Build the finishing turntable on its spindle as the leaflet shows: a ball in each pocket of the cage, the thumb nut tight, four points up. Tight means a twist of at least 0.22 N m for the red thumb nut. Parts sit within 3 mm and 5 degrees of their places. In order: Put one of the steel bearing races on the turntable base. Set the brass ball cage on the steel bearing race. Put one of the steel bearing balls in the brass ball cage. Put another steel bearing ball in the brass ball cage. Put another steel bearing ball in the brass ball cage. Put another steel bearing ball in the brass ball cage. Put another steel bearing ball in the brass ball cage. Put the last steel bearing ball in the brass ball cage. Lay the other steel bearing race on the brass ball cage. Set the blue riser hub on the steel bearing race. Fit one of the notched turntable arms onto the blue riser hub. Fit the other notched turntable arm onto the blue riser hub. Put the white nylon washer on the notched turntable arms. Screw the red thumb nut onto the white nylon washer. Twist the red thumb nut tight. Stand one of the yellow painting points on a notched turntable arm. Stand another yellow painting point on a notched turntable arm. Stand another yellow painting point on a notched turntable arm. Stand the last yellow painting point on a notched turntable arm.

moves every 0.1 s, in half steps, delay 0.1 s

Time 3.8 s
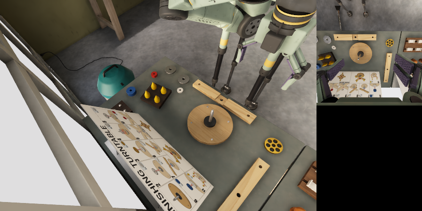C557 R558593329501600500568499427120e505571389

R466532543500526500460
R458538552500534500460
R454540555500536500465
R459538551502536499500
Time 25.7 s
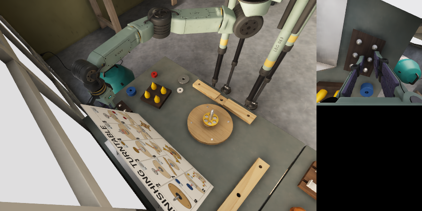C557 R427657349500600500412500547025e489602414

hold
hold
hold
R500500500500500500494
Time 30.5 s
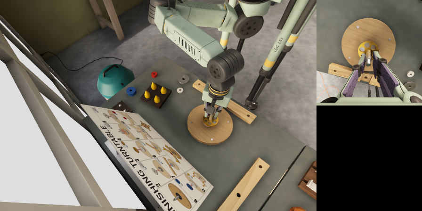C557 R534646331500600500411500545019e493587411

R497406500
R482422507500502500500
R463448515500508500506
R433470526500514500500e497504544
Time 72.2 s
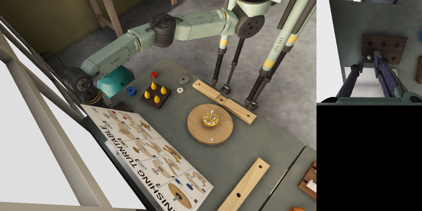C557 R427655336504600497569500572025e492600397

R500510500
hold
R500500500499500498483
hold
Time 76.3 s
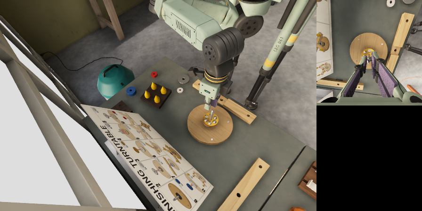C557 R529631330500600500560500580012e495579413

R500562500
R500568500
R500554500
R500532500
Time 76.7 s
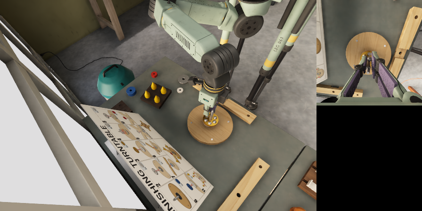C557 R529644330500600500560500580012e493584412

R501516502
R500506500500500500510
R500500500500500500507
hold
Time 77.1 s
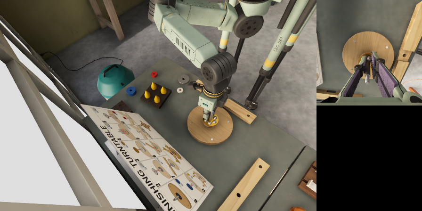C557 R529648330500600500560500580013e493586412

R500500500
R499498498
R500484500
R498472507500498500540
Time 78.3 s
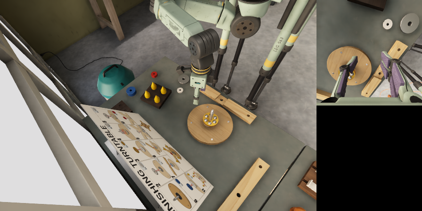C557 R522645353500600499529501596067e493592438

R479512569503466500500e514540571
R479512566500466500500e520542572
R479512569500466500500e532522577
R478512574503466500500e542502584
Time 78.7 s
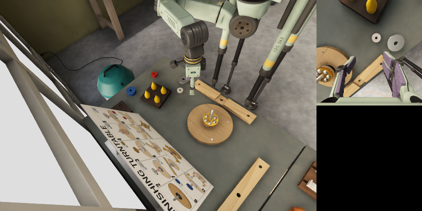C557 R517648368500600499502501600071e496601455

R478514577503468500500e548506582
R477512573502472499500e549516576
R483510555502480499500e542504558
R489506534501488502500e533482538
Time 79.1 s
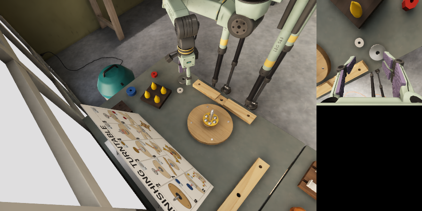C557 R512650385500600500478501598071e507603474

R495502517e518480516
R498500504e505490503
hold
hold
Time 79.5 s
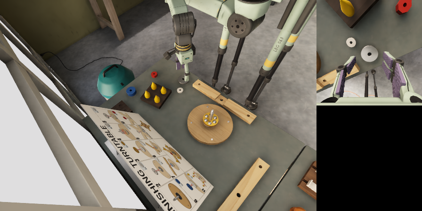C557 R511651389500600500473500596071e511601479

R498514501
R498530501
R500536500
R500536500500498500500
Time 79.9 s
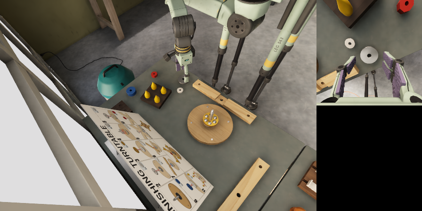C557 R511655390500600500473500596071e511602479

R500528500
R500520500
hold
hold
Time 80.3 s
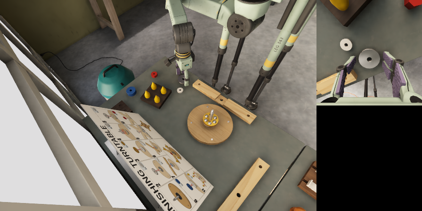C557 R511661390500600500472500596071e511605479

R500500500
R500500500500500500479
hold
R500500500
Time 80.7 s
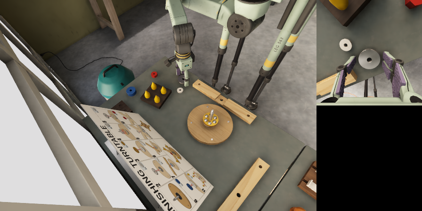C557 R511661390500600500473500596069e511605479

hold
hold
hold
R500486497
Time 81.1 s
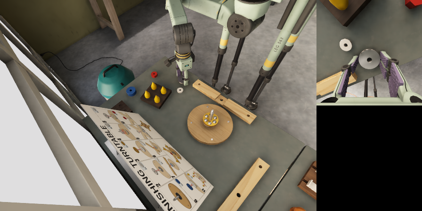C557 R511661390500600500473500596056e511605479

R502462490500500500492
R510442471
R520432445
R526434425
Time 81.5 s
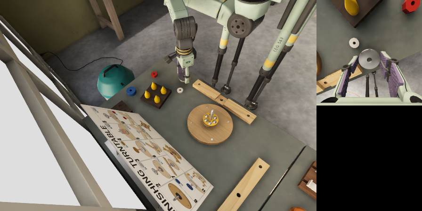C557 R513650383500600500473500596056e506598472

R528440413
R531446408
R533452407
R533454404e476460394
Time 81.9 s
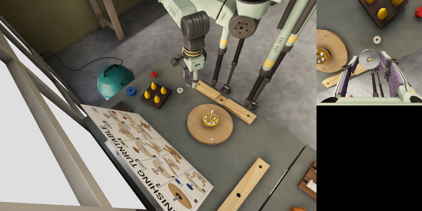C557 R519639366500600501473499596056e500588455

R531456405
R533460407
R533464404e491486391
R533474407e489510391
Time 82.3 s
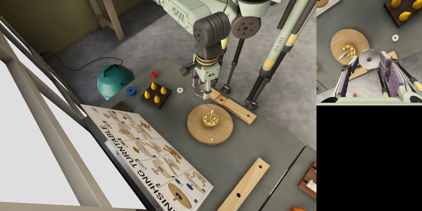C557 R526629344500600501472499596056e496578431

R531490411e498506399
R523508430
R512524464
R504526489
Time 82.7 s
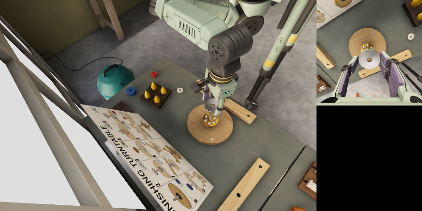C557 R532629327500600501472499596056e496579409

hold
hold
R498500501
R498500501
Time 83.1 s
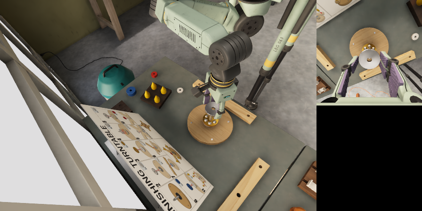C557 R533631327500600500472500596056e495580408

hold
R500500500
R500514500
R500526500
R500526500
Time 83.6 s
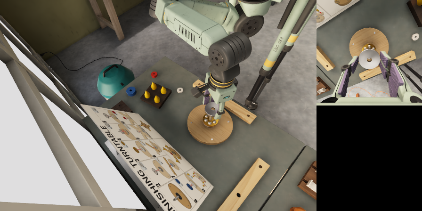C557 R532633327500600501472500596056e495581408

R500518500
R500508500
hold
hold
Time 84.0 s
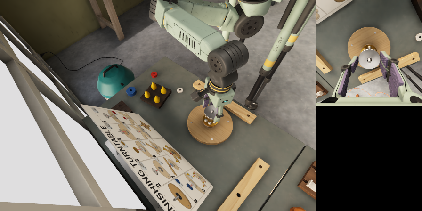C557 R532637327500600500473500596056e495583408

R500512500
R500528500
R500540500
R500542500
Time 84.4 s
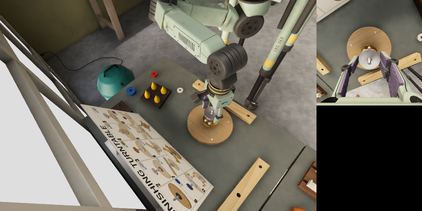C557 R532641327500600501472500596056e494585408

R500532500
R501520502
R500508500
R500504500500500500510
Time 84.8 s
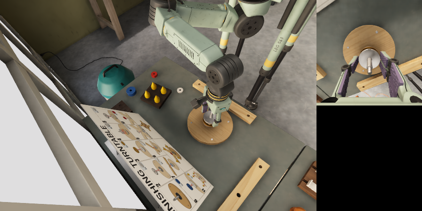C557 R533648327500600501472500596056e493587407

hold
hold
hold
R499496498
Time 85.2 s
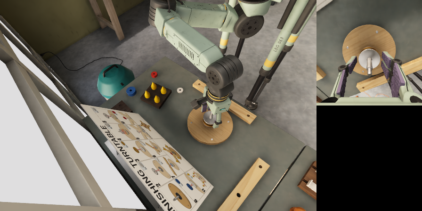C557 R533648327500600501472500596066e493587407

R494480499
R486466501500500500495
R454460504
R420464506e495504532
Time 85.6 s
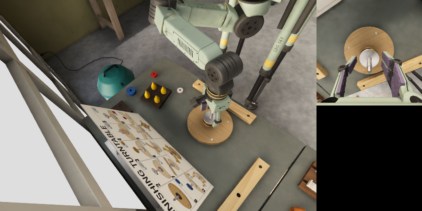C557 R530643327500600500472500596064e493585410

R402472510
R398484513
R399490518
R401496524
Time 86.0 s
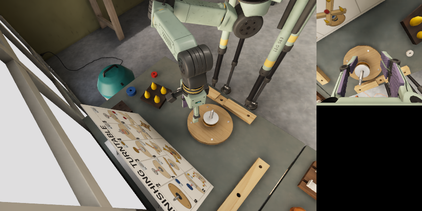C557 R511638329501600500472500596061e492587416

R402500528
R400502532
R405506538500502500500
R406508543
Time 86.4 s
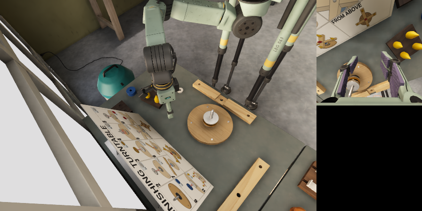C557 R489637335501600500472500596061e492589424

R408512549
R415514554
R420518560e500522538
R420520567
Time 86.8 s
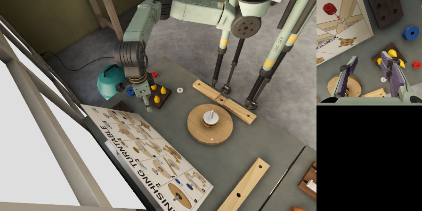C557 R469640345501600500473500596061e491592431

R427524572
R438526576
R446528582
R456528582
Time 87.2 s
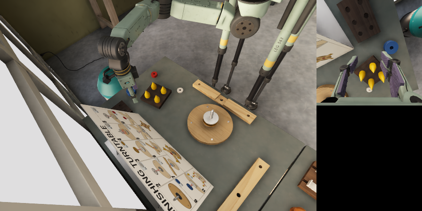C557 R453645361501600500473500596061e492597441

R470522565
R484516544
R495508519
hold
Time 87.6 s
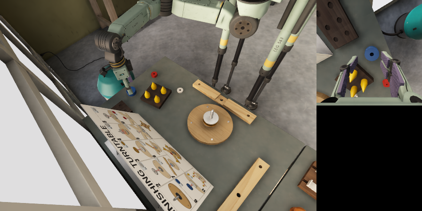C557 R446650375500600500473500596061e494599450

hold
R498514501500498500500
R495528504
R496536501
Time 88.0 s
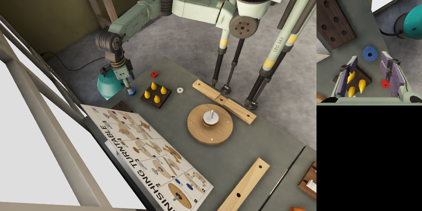C557 R445651376500600500473500596061e495600451

R497534500
R500526500
R500518500
R500510500
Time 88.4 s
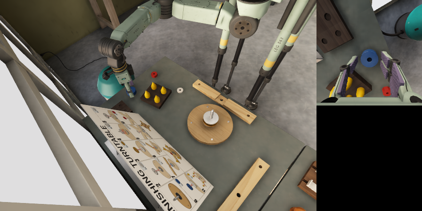C557 R445658376500600500472500596061e494603451

hold
hold
R500500500501500502479
hold
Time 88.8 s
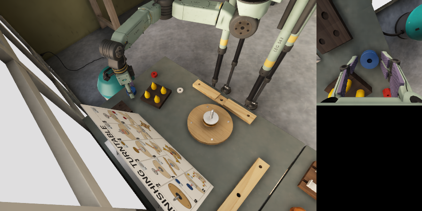C557 R445660376500600500472500596061e494604451

hold
hold
hold
hold
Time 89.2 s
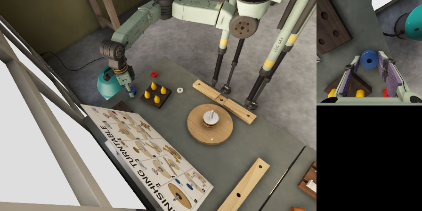C557 R445660376500600500472500596046e494604451

R503486500499500498492
R504460499
R517436492
R540426476
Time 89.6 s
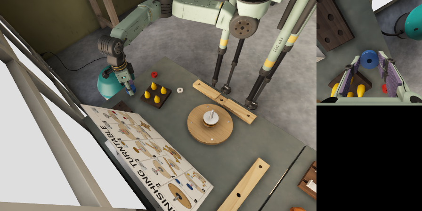C557 R446654376500600500472500596046e494602451

R561426464
R574438458e501468486
R583450453e500476484
R586460451
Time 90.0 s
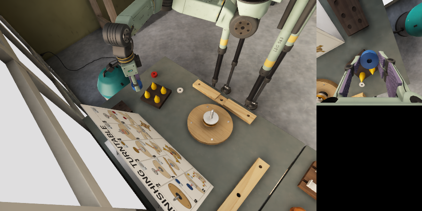C557 R462638367500600500472500596046e496592449

R588466449
R591468447
R589474448
R591476447
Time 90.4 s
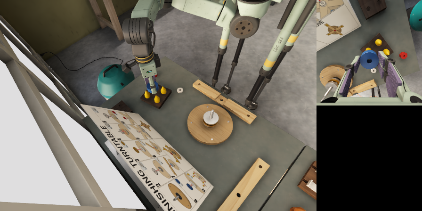C557 R479631357500600500472500596046e496588445

R594476447500500500500
R594478447
R592482446
R591484447
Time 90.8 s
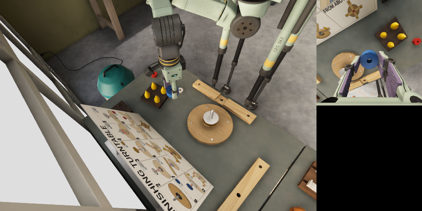C557 R500626345499600501472499596046e496581435

R592486446e501482438
R595490446e501488432
R591498450e495510424
R586510451e495516424
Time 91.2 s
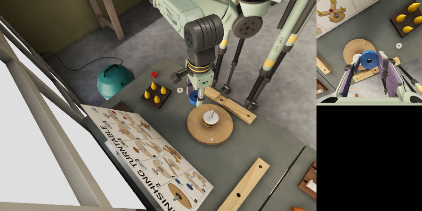C557 R521624334500600501472499596046e496577421

R564522461e500510443
R535530479
R513526494
R502514499
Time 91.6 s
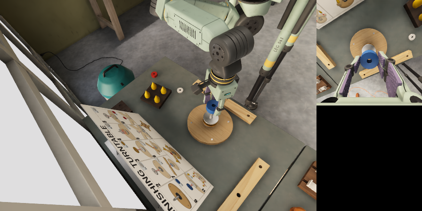C557 R532629327500600501472499596046e496579408

hold
hold
hold
R500514500
R500528500
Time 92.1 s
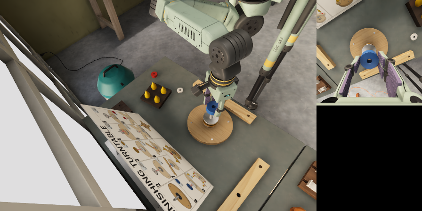C557 R532630327500600500472500596046e496580408

R500528500
R500520500
R500510500
hold
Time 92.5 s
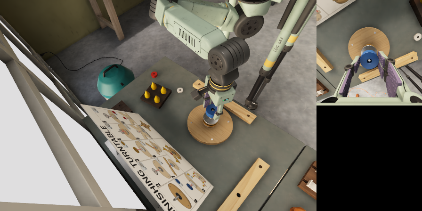C557 R532635327500600501472499596046e495582408

hold
hold
R500520500
R500540500
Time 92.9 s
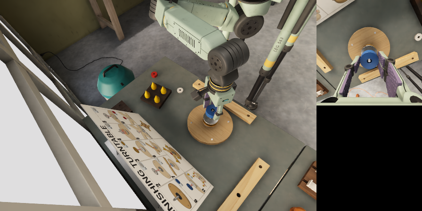C557 R532636327500600500472500596046e495582408

R500542500
R500532500
R500516500
R500506500500500500511
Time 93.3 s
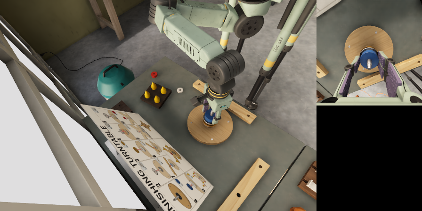C557 R532644327500600501472499596046e494585408

hold
hold
hold
R500496500
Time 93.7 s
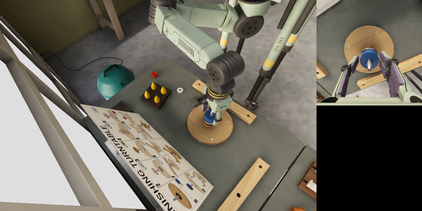C557 R532645327500600501472499596057e494586407

R500482500500498500500
R500466500500494500496
R501456502500482500500
R501454504501472502500
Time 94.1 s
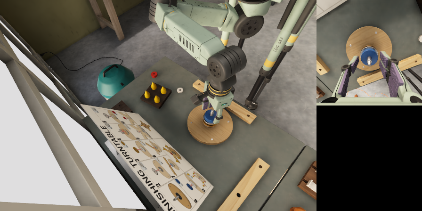C557 R532640327500600501469499595054e494584408

R501456507501466502500
R503460510503462500500
R504466515503462500500
R504470517500462500500e497508505
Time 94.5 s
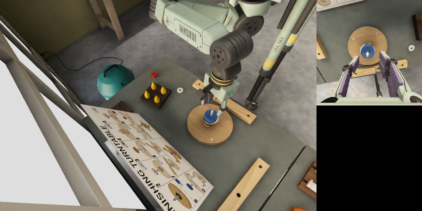C557 R533630329499600501444498583053e495582408

R505476522502464499500
R507482525503464500500
R510490528503464500500
R508496529503464500500
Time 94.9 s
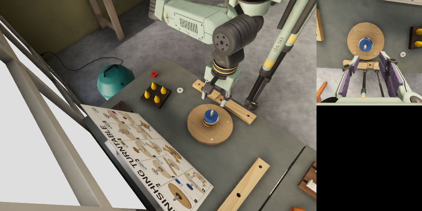C557 R534625334498600502423498564053e494583410

R507502531503462500500e495508517
R508506529503464500500e502490524
R509510526503464500500e500492523
R507512528503464500500
